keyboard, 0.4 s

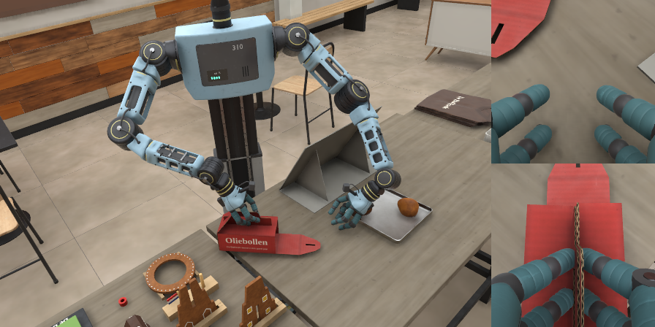R -61 831 930, 49 87 -8, -16 0 -99, 0, tips 18 -4 130, 19 10 131, -19 8 131, -19 -6 131. L 225 907 983, -71 70 0, 0 0 100, 35, tips 18 25 131, 19 -26 131, -19 -26 131, -19 26 131. Base. Camera 939, -5 55 83, 100 10 0

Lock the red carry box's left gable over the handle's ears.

R> d29 r20 w42 q8
